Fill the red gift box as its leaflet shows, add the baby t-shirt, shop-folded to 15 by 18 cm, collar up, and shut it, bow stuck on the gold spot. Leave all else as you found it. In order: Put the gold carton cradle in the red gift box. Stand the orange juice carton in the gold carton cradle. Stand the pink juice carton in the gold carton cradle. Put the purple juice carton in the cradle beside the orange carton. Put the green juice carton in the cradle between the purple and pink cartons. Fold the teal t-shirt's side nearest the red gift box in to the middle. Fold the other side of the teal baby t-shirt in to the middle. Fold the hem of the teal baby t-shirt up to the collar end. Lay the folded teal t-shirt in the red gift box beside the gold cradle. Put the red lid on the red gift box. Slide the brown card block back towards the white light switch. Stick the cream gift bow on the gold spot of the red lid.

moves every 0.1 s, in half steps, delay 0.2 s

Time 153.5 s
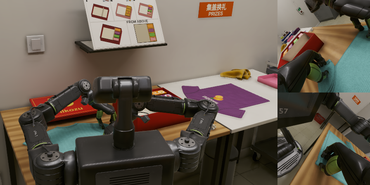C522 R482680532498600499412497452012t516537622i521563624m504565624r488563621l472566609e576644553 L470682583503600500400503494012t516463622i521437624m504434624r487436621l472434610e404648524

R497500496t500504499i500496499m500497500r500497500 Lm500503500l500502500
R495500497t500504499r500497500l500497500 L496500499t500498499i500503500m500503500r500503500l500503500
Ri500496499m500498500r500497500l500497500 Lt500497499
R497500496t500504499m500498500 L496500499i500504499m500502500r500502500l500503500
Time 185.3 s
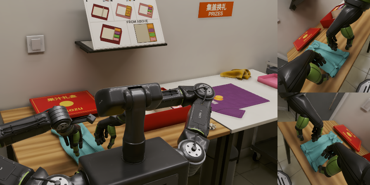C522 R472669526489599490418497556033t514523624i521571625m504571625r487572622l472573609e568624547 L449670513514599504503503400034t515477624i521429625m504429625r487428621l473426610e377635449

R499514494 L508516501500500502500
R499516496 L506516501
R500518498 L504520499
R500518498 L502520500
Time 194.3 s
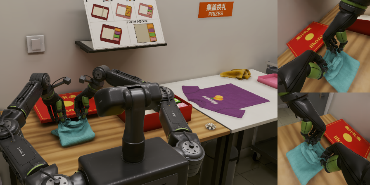C522 R442665577503594466419522554001t516544621i521559624m504560624r488557622l472558609e529630550 L422666566527594480502479402000t516457623i522443626m504446624r487449622l473448610e397637480

R499524504 L499524504500500498500
R498522500 L498524502e501508504
R500514498500500498500
L500500498
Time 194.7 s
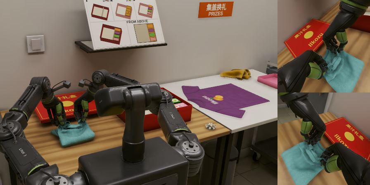C522 R441670579502594466419522554001t516544621i521559624m504560624r488557622l472558609e528633550 L421672568527594479503477403000t516457623i522443626m504446624r487449622l473448610e398639482

R502498498500500500500 L501498496
hold
hold
hold
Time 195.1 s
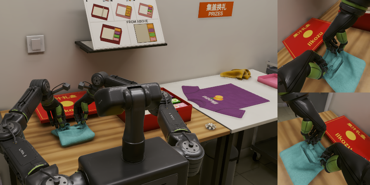C522 R441672579503594465419523554001t516544621i521559624m504560624r488557622l472558609e527634551 L421673569528594479502478403000t516457623i522443626m504446624r487449622l473448610e398640481

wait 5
R498496502 L498498502
R497496505 L497498505
R497498506 L497498506
R497498508 L497498508
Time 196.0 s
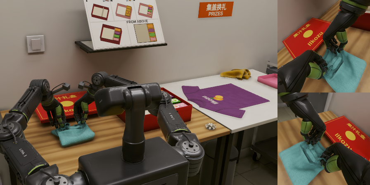C522 R441672580503594465419522554001t516544621i521559624m504560624r488557622l472558609e527634550 L421674569528594479502478403000t516457623i522443626m504446624r487449622l473448610e398640481

R497498506 L497496506
R497498505 L497496505
R498498502506500503500t500506498 L498498502506500503500t500493497i499508497m500500499r500498500l499498500
R498498502511500507500 L498498502511500507500t499503500i499501499m500496500r500492500l500495500
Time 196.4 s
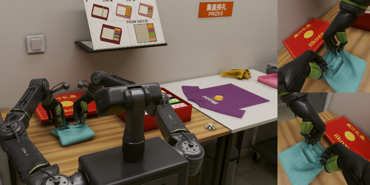C522 R440672582503594465419523554001t516544621i521559624m504560624r488557622l472558609e524635550 L420673571528594479502477403000t516457623i522443626m504446624r487449622l473448610e400639483

R500498502513500508500t500502500i500496499m500499500r500501500l500501500 L498498500513500508500t499510502i499497500m500493501r500489500l500492500
R500498500513500508500t499493502i500501501m500501501r500505500l500505500 L500498500513500508500t499512502i500495500m500492501r500490500l500489500
R500498502513500506500t499488503i500504501m500503501r500507500l500507500e520490501 L498498500513500508500t499511502i500493500m500493501r500493500
R498496502513500506500t499485503i500507501m500505501r500508500l500507500 L498496502513498508500i500495500m500495500r500495500l500493500
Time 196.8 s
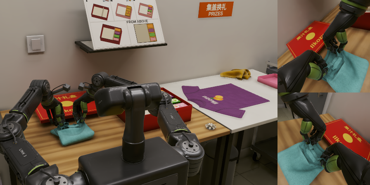C522 R439673583498596474418513556002t516542622i521559625m504560625r488558622l472560609e529635551 L419674572523597487503486401010t515465624i521441625m504440625r487439622l473440610e397640481

R497494505515500508500t500490501l500505500 L497496505515500506500t500504500i500496500m500497500l500495500
R497496505515500508500t500493500i500505500m500504500r500504500l500505500 L497496506515500506500t500504500i500496500m500496500r500496500l500495500
R497496508513500508500m500503500r500503500 L495496509513500508500
R495496507513500508500 L497496508513500508500
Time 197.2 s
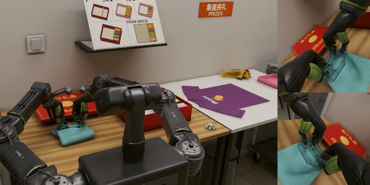C522 R438672585493599484418503557022t515528624i521566626m504565625r488566622l472568609e533633551 L418673574517598498504497400022t515472625i521435625m504435625r487434622l472432610e394641478

R497498506513500508500 L497496506513500506500
R499496504513500506500 L496496503513500506500
R497496505 L497498505
R495496507502500502500 L495498509
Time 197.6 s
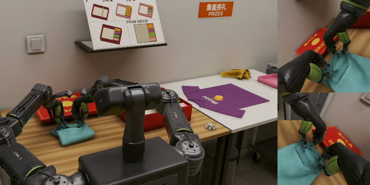C522 R437672587488599493418494556026t515526624i521567625m504567625r488568622l472570609e535633552 L417673576513599506503505400026t515474625i521433625m504433625r487432622l472430610e392641477

R493496511 L493496511
R493496511 L495494511
R495490507 L497488508
R497482505 L497480505
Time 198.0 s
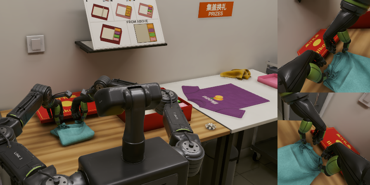C522 R436671589487599495418492556026t515526624i521567625m504567625r488568622l472570609e533634552 L416673579512599508503507400026t515474625i521433625m504433625r487432622l472430610e393642478

R500472500 L500474500
R503468495 L503470495
R507468489 L507470489e499480494
R508472487 L508472485
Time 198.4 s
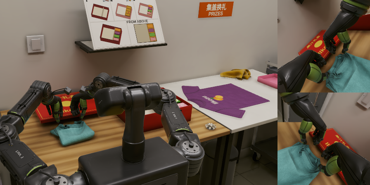C522 R435668590487599494418492556026t515526624i521567625m504567625r488568622l472570609e532633551 L415669579512599508503507400026t515474625i521433625m504433625r487432622l472430610e395640478

R507484489 L504482487
hold
hold
hold
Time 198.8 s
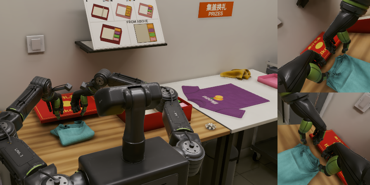C522 R436663588487599495418492556026t515526624i521567625m504567625r488568622l472570609e533630551 L416664577511599508503508400026t515474625i521433625m504433625r487432622l472430610e394637477

hold
hold
R505496489502500502500 L505498489502500502500
R510496482506500501500t500499500i500501500m500501500r500501500l500501500 L509498481505500503500t500501500i500499500m500499500r500499500l500499500
R516496471508500503500 L514496470507500505500
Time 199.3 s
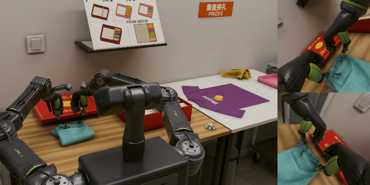C522 R436664588487599495418492556026t515526624i521567625m504567625r488568622l472570609e533630551 L416664577512599508503508400026t515474625i521433625m504433625r487432622l472430610e394637477

R519496463509498505500t500498500i500502500m500502500r500502500l500502500 L519494463509500507500t500502500i500498500m500498500r500498500l500498500
R521496461511498505500 L519496461509500507500
R521496461510500503500t500498500i500502500l501502500e534486497 L519498463509500507500t500502500i500498500r500498500l500498500
R519496463510500503500r500501500e532484496 L519498463509500507500i500499500m500499500
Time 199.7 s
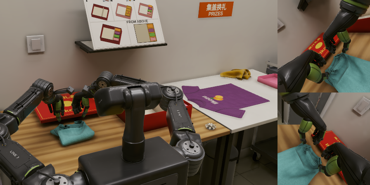C522 R439663582484599501418486555029t515525624i521569625m504569625r488569622l472571609e542629552 L419664571507599514503514401029t515475625i521431625m504431625r487431622l472429610e388637470

R519496463510498503500t500498500m500502500r500502500l500502500e530488496 L519496461507502507500t500502500i500499500m500499500l500498500
R519496461509498505500i500501500r500501500l500501500 L519494461507502507500i500499500m500499500r500499500
R519498461509500505500t500498500i500501500r500501500l500501500 L519496461509500507500m500498500r500499500
R519500463511500505500i500501500l500501500 L519500463509500507500i500499500r500499500
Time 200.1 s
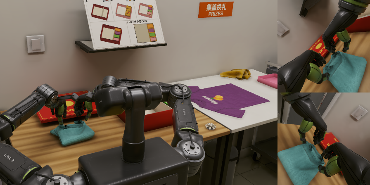C522 R443663574482598509418480553032t515523624i521570625m504570626r488571622l473573609e550626551 L423664564502598520501520402032t514477625i521430625m504430625r487429622l472427610e384637464

R519504463513500504500i500501500m500501500r500501500 L519504463511500507500t501501500i500499500r500499500l500499500
R519508463513500504500i500501500l500501500 L519510463511500509500i500499500r500499500e487500476
R519510463513500506500t500499500i500501500r500502500l500501500 L517512463513500508500t500502500i500499500m500499500r500499500l500499500
R519512463513500506500i500501500 L517512463513500508500i500499500
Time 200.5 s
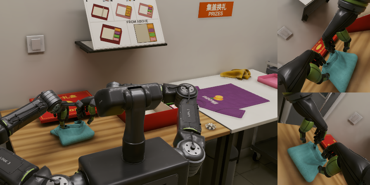C522 R447663567478596517419472551035t515522624i521571625m504572626r488572622l472574609e555626550 L427664556497596528500528404035t515478625i521429625m504428625r487428622l472426610e381637459

R519514465513498506500t500498500i500501500m501501500l500501500 L517516465511500509500i500499500m500499500r500499500l500499500
R518516467511498507500i500501500l500501500 L518518467511500507500i500499500
R516518470511500507500m500501500e512512502 L516520470511500505500
R513524476509500505500e508514503 L511524476509500505500
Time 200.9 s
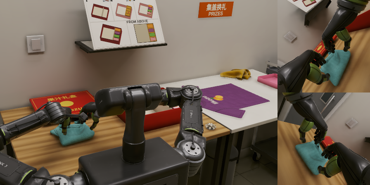C522 R451666560473593526420463548037t514521624i521573625m504573626r487574622l472575609e560629550 L431667549492593537498537407037t515479625i521427625m504427625r487427622l472425610e378640455

R508528483505500503500e503516504 L506528485
R505526491 L505526493502500502500
R501518496 L502520498
R502510498
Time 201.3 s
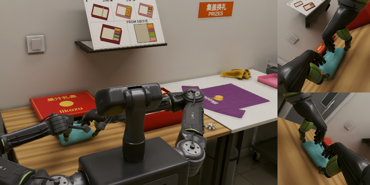C522 R453671556470590531422458546038t514520624i521573625m504573626r487574622l472575609e561631551 L433672545489590541497541409037t515479625i521427625m504427625r487427622l472425610e377643453

L502502498
hold
hold
hold
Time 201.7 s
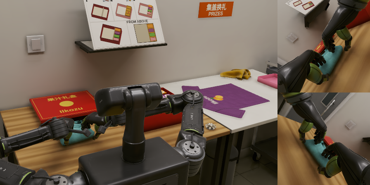C522 R453674556470590531422458546038t514520624i521573625m504573626r487574622l472575609e560633551 L433675545489590542497542409038t515479625i521427625m504427625r487427622l472425610e377645453

hold
R500498500
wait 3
R500500500
R500502502 L500502500
R499504504 L498504502
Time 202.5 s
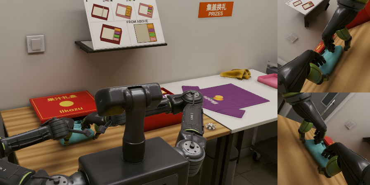C522 R453674556470590531422458546038t514520624i521573625m504573626r487574622l472575609e560633551 L433675545489590542497542409038t515479625i521427625m504427625r487427622l472425610e377645454

R497504505 L498506502
R497506505 L500506502
R497506506 L500506500
R497506506 L500506502
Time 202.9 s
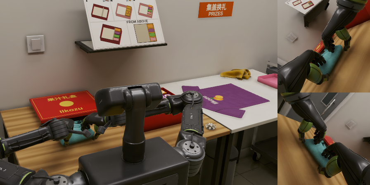C522 R452675557470590531422459546038t514520624i521573625m504573626r487574622l472575609e560634552 L433677545489590542497542409038t515479625i521427625m504427625r487427622l472425610e377646454

R497504505 L498506502
R498504502
R500502502 L500502500
R500500500
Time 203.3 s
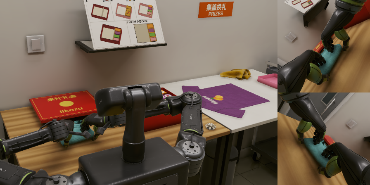C522 R452677559470590531422458546038t514520624i521573625m504573626r487574622l472575609e559635552 L432678546489590542497542409038t515479625i521427625m504427625r487427622l472425610e377647454

hold
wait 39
R500500500t501502500i500498500m500499500r500494500l500494500 L500500500t500496499i500501500m500501500r500506500l500506500
R500500502t501508499i500496499m500497499 Lt501491498i500504499m500502499
R498502502t500504500i500496500m500496500r500497500l500497500 L498502502t500496500i500501500m500501500
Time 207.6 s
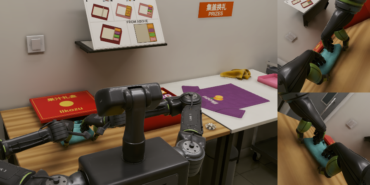C522 R451677559470590531422458546038t514520624i521573625m504573626r487574622l472575609e559635552 L432679546489590542497542409037t515479625i521427625m504427625r487427622l472425610e377647454

R498502502t500504500i500498500m500498500r500497500l500497500 L498502502t501492498i500504499m500503499
Ri500497500m500496500l500498500 L498502502t501486497i500507499m500505499r500501500
R500500502t500503501i500495500m500495500r500496500l500496500 L500500502t501483495i499510498m500506499r500501500l500501500
R498502502m500495500 L500500502t501487496m500505499r500502500l500502500
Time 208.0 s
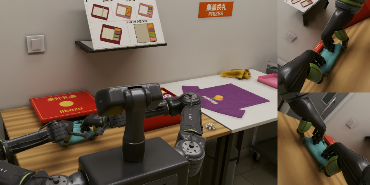C522 R451678560470590531422459546028t515526624i521569625m504569625r487567622l472569609e559636552 L432680547489590542497542409022t516468623i521432624m504430624r487433622l472431610e377648454

R498502502t500503500i500496500m500495500r500496500l500496500 L500502502t501492498i500507499m500504500r500504500l500504500
R498504502t500502500m500498500r500496500l500496500 L498502502t500495499m500504500
R498504502t501508498i500496499m500498499r500495500l500495500 L496502503t500495499i500505499r500503500l501503500
R498504502t501515496i500493498m500496498 Lt500494498i500506498m500504499r500503500l501503500
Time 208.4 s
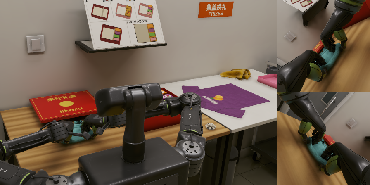C522 R451678560470590531422458546019t515530624i521564625m504564625r487563622l472565609e559636552 L432680548489590542496542409006t516458620i521438624m504435624r487436622l472434610e377648455

R498502502t502518494i500490497m500495498r500497499 L498500500t500493498i500507499m500504499r500503500l500503500
Rl500499500 Ll500503500
Rt501511496i499492498m500496499r500498500l500498500 L500498500i499507498m500504499r500502500
R502498500t500505499i499495499m500498500 Lt500492497i499508498m500505499r500502500l500502500
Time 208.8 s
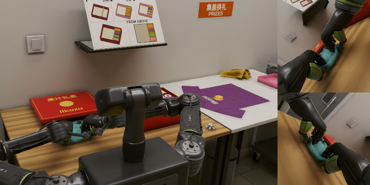C522 R450679561470590531422459546006t516540622i521560624m504561624r487559622l472561609e558637552 L431680548489590542497542409005t516458621i521439624m504437624r487439622l472437610e377649455

Rt499500500i499497499m500499500r500498500 Lt501491497r500502500
Rt500501500m501498500r500498500l501498500
Rr500498500 Li500509497m501505498r500502500l500502500
Ri500496500 Lt501490496
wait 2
Rt499504499i500496499m500498500r500498499l500499500
Rt500507498i500495498m500497499
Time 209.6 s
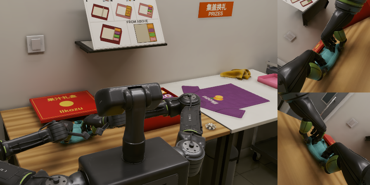C522 R450679561470590531422458546007t516538623i521560625m505560625r487557622l473558609e558637552 L431680548489590542497542409004t517458621i521439625m504438625r487443622l472441610e377649455

Rt500509497i500494498
Rt500511497i500493498m500496499
Rt500512496i500492498m500496499r500499500
Rt500514495i499490497m500495498
R502498498t501515494i499489496m500494498r500498500l500499500 L500498498
R502492500 L500490500
R500482502 L500482500
R498472502t500513495i500491497m500496498l500499500 L500472502
R498464502t500507498i500494498m500497499r500499500 L498464502
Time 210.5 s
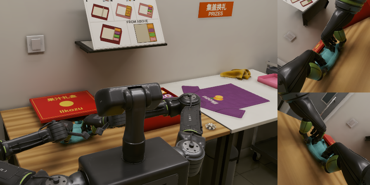C522 R450678561470590531422458546005t516539623i521559625m504558625r487555622l473556609e559636552 L431680548489590542497542409004t517458621i521439625m504438625r487443622l472441610e377648455

R498460502t500505498m500498499e499472494 L499460504m500505498e502472500
R499460504 L497460505
R497462506 L497462505498500500500
R497462506500500498500 L497462506
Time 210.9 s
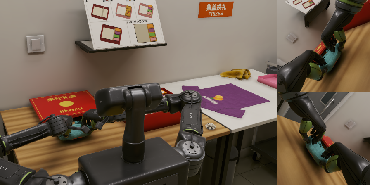C522 R450671562470590531422458546005t516538623i521559625m504558625r487554622l473555609e559631551 L431672550489590542497542409004t517458621i521439625m504439625r487443622l472441610e378643455

R497462506 L497460506
R495460507 L497460506500502500500
R495462507500498498500 L497462506498502500500
R495462509 L495464509
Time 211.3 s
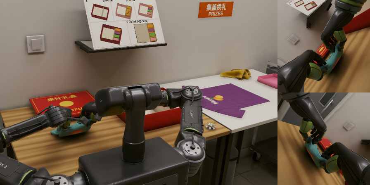C522 R449664564471591531421459546005t516538623i521559625m504558625r487554622l473555609e558628550 L430666551489591541497541409004t517458621i521439625m504439625r487443622l472441610e379640456

R495462509e495476493 L495462509498500500500
R497462508498500498500 L497462506498502498500
R497462508 L497460506
R497462506498498498500 L495462507498500500500
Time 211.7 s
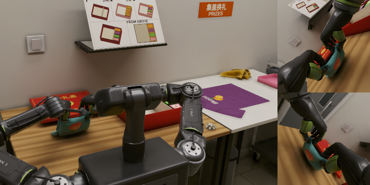C522 R448656566472591530420460546005t516538623i521559625m504558625r487554622l473555609e557623549 L429658553489591540496539408004t517458621i521439625m504439625r487443622l472441610e380636457

R495462507498498498500 L495462507496500501500e509474505
R497462508497500496500 L497460506496502499500e511474507
R497462508 L497460506496502499500e511476507
R497460506498500498500 L497462506t500489496
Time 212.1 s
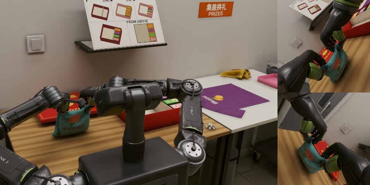C522 R446648568473592528419463546005t516538623i521559625m504558625r487553622l473555609e556619547 L427649555490592537495537407004t517458621i521439625m504439625r487443622l472441610e382630458

R499462504497498496500 L497462505498500498500
R499462504497498496500 L497462505496500499500r500501500
R498460502498500498500 L498460502496502501500m500505498l500501500
R502462500498500498500 L502462500496502501500i499510497
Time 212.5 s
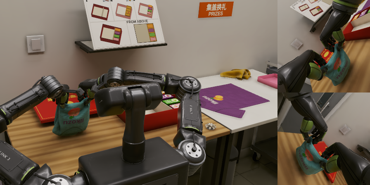C522 R446640569475593526418466546005t516538623i521559625m504558625r487553622l473555609e553616546 L426641557492593535495534406004t517458622i521439625m504439625r487443622l472441610e384626459

R503462495 L501462496m500506498
R503462495498500498500e493480491 L503462494498500498500
R505460493497498496500 L503462492
R505460491 L505462489498502500500r500501500
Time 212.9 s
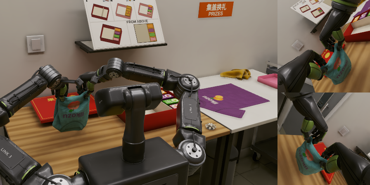C522 R446632569476594524418468546005t516538623i521559625m504558625r487553622l473555609e552612545 L426633557492594532495532405004t517458622i521439625m504439625r487444622l472442610e386622461

R507462489 L505462489t500488495
R507462489 L507462489498500500500
R509464489500500498500 L508462487498500500500
R508464487 L508464485
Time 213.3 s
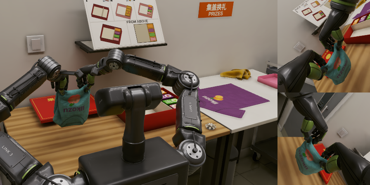C522 R447625568477595523417469546005t516538623i521559625m504558625r487553622l473555609e551610544 L427627556493595531494531405004t517458622i521440625m504439625r487444622l472442610e387619461

R508464485 L508464485
R508464485 L508464483
R510466482 L508466483e509478493
R510466482 L510466482
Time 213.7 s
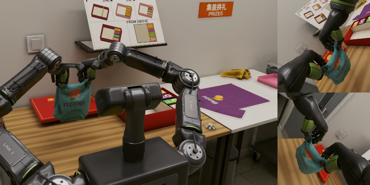C522 R449617565478595522416470546005t516538623i521559625m504558625r487553622l473555609e551606541 L429618553493595530494530405004t517458622i521440625m504439625r487445622l472442610e390615461

R508472485e500484488 L510472484500502500500
R507480489 L506480487
R505490493 L503490494
R502494498
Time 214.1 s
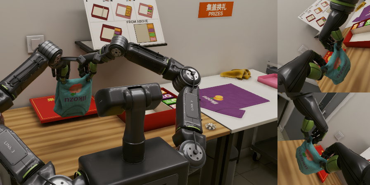C522 R450611562478595522416470546005t516538623i521559625m504558625r487553622l473555609e551604540 L430613550493595530494530405004t517458622i521440625m504439625r487445622l472442610e391611459

L500498498
hold
Ll500501500
hold
